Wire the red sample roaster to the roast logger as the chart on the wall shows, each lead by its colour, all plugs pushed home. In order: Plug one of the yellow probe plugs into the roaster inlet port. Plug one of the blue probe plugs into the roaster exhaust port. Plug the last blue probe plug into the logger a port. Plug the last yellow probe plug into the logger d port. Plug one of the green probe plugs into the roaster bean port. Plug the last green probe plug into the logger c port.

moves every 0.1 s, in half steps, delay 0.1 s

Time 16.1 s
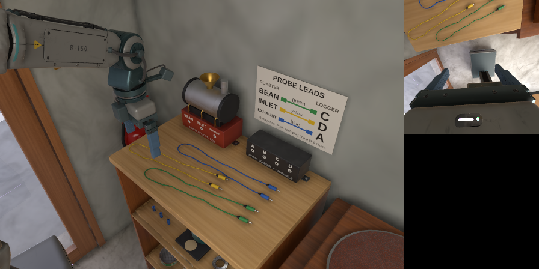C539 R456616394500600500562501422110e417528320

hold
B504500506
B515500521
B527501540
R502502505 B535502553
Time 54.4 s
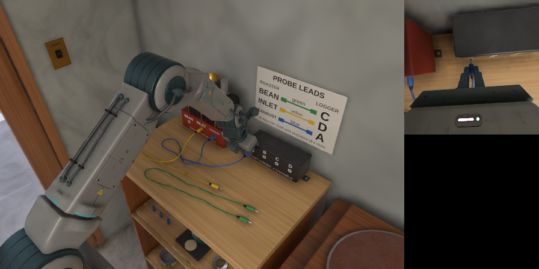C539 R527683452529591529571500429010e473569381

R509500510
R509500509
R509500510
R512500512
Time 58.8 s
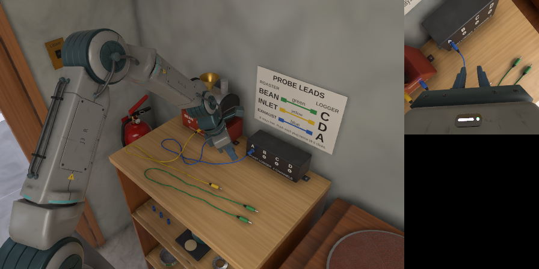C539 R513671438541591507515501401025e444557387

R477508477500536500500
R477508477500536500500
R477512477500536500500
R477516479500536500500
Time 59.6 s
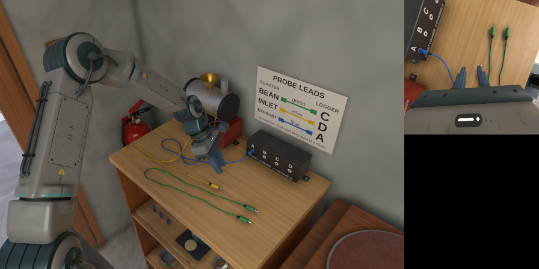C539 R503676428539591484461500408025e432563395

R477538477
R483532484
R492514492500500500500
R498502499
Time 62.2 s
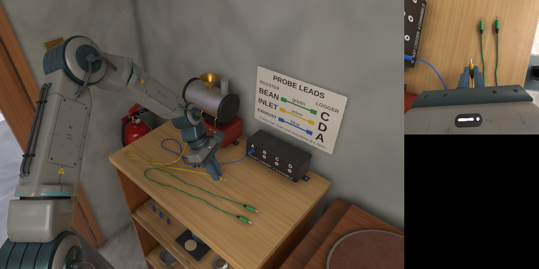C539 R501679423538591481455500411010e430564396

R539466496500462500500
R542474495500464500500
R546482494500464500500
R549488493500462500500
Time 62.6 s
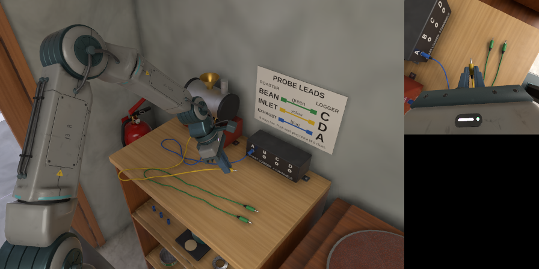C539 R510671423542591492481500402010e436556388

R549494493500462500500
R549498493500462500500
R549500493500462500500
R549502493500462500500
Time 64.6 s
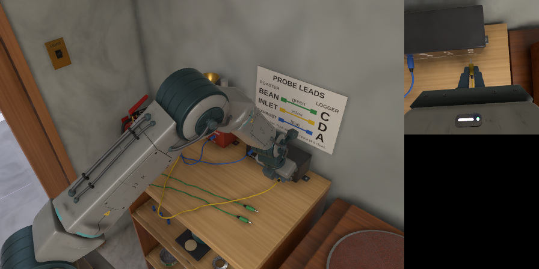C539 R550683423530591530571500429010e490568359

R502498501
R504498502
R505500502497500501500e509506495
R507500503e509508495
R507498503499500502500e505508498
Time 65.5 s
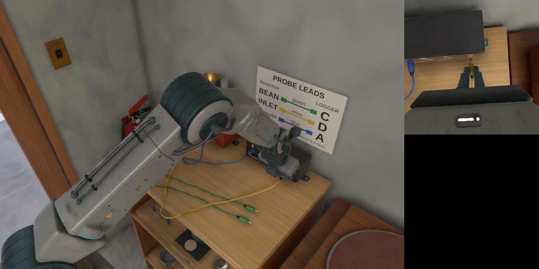C539 R553682425529591529571500429010e492570359

R508498508
R508500508
R509500509
R509500510
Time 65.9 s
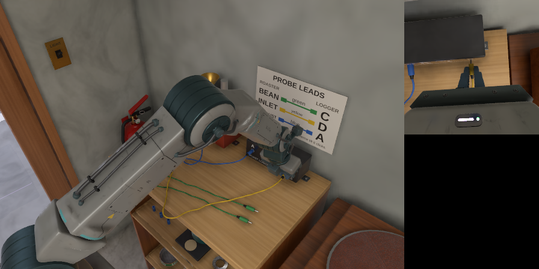C539 R554682426528591529571500429010e493571359

R509500510
R510500511
R512500512
R512500512501500498500
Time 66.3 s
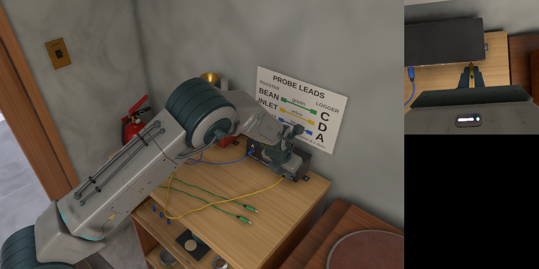C539 R555682427528592528571500430010e494573359

R510500511
R510500511
R511500514
R501502503501500498500
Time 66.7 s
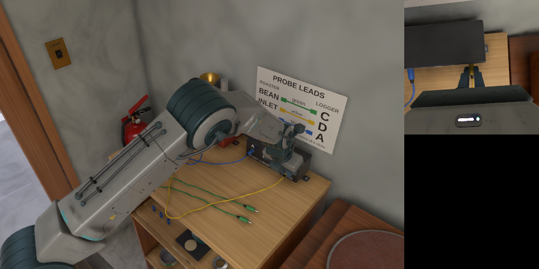C539 R556682428527592528571500430010e494574360

R501500503
hold
hold
hold
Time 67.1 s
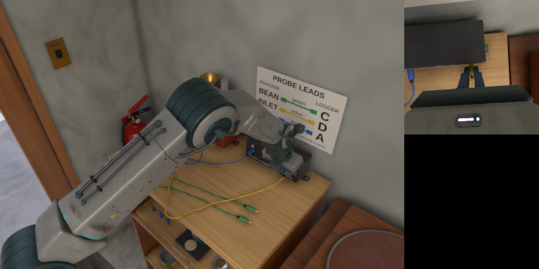C539 R556682428528592527571499429010e494573360

hold
R499500502503500499500
R498498499
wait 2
R498500499
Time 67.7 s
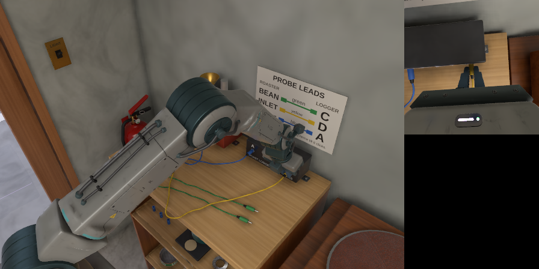C539 R556682428528592528571500429010e493573360

R500500500
hold
hold
R499500502500500500515
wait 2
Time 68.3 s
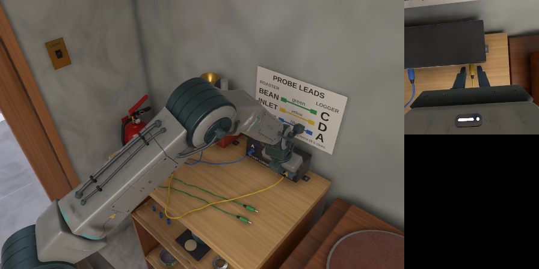C539 R555682428528592529571500429025e493573360

hold
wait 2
R497490497
R491472490
R480456480500504500500
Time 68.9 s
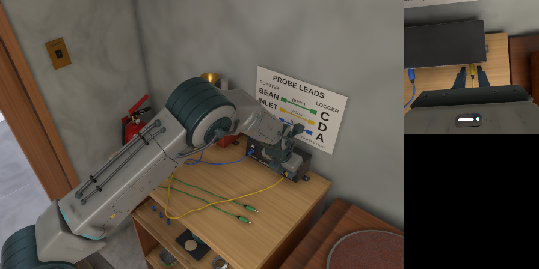C539 R555682428528592528571500429025e493572360

R467452470500512500500
R463460470500522500500
R469476475500530500500
R476490480500534500500
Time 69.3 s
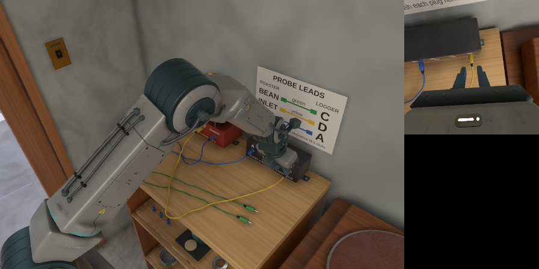C539 R549672422531591526564500423025e485562358

R478494479500536500500
R477494479501536498500
R477498479501536498500
R476500480500536500500
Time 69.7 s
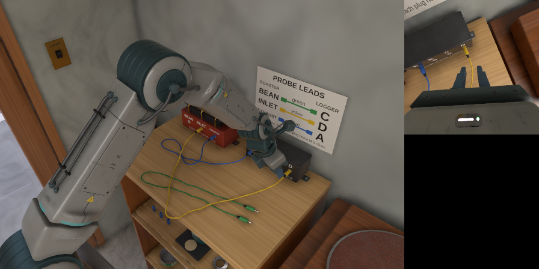C539 R544671417537591518542500409025e474556366

R474502480500536500500
R475502478498536499500
R475504478498536499500
R476506480500536500500
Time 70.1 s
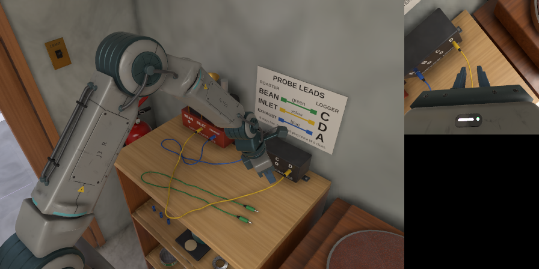C539 R539671413541591507515500401025e464555374

R476508480500536500500
R476510480500536500500
R477512479498536499500
R477514479498536499500
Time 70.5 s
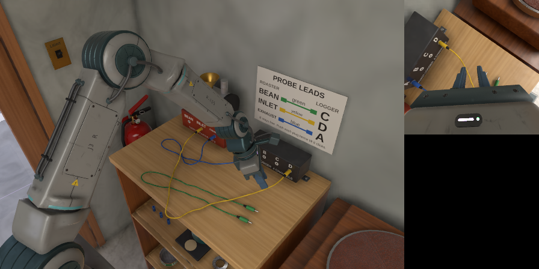C539 R533673408541591496488501401025e456556380

R476516480501534498500
R478520481501534498500
R478526481500534500500
R475532482497526501500
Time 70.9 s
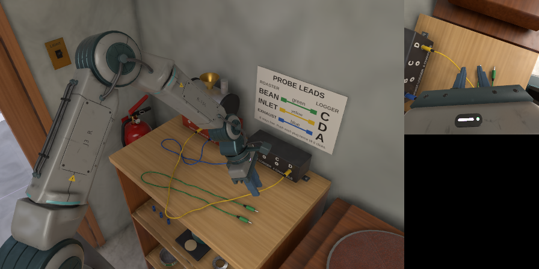C539 R528676404539591485462501408025e451559386

R475536482498512499500
R480530487500504500500
R492514492
hold
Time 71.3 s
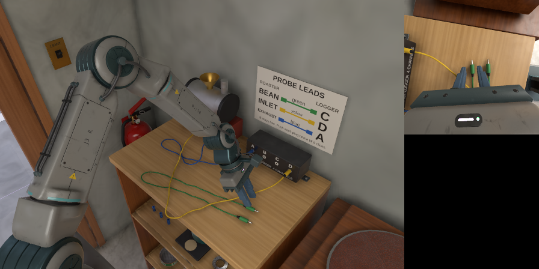C539 R523683400537591479451500413025e449563391

hold
hold
R500510500
R500522500500502500500
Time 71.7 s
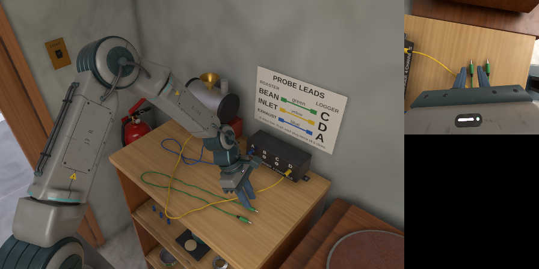C539 R523684400537591479451500413025e449563391

R500528500500504500500
R501528503500504500500
R502524501500504500500
R500518500
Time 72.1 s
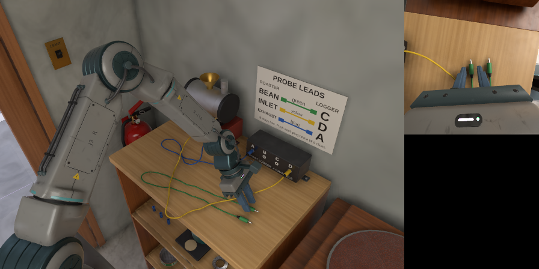C539 R523689400536591478449500414025e450567394

hold
hold
R500502500
R500502500500500500475
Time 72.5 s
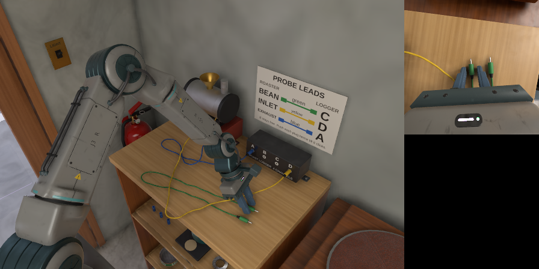C539 R523691400536591478448500415025e451569395

hold
hold
hold
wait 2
R494484508
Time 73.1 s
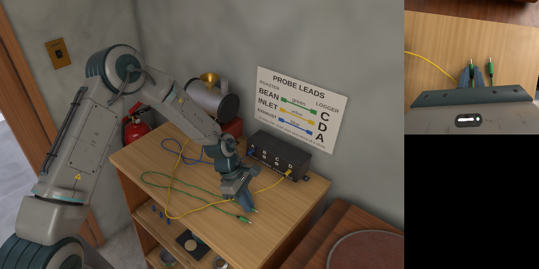C539 R523691400536591478448500415011e451569395

R487462520500498500500
R477436531500494500500e473458477
R470420543500490500500
R463424554500480500500
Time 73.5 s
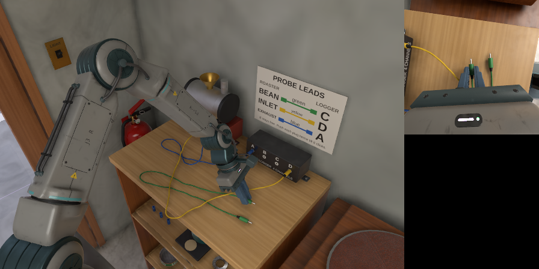C539 R521684404537591479450500414011e447564392

R456440564500468500500
R452462573498464499500
R451480577497464501500
R447492579499464502500
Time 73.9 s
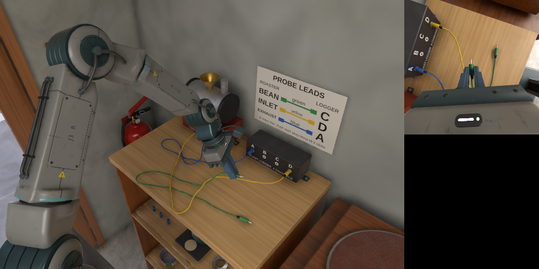C539 R511670418540590487469500405011e438556387

R447498579502462501500
R444500580502462501500
R444502580500464500500
R446502581500464500500
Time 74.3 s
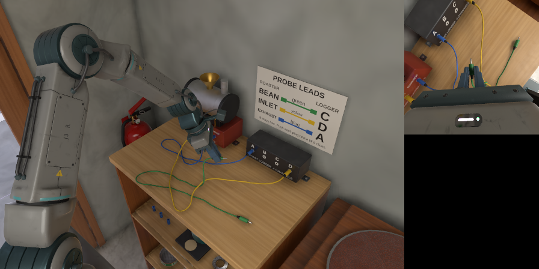C539 R500669435542591498496500400011e433556388

R445502579502462501500
R445500579502462501500
R444500580500464500500
R444502580500464500500
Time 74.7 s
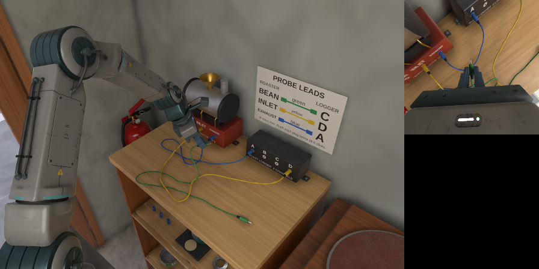C539 R488669453541591510524500403011e430558391

R445502579500462500500
R443502578502462501500
R443502578502464501500
R444504582500464500500
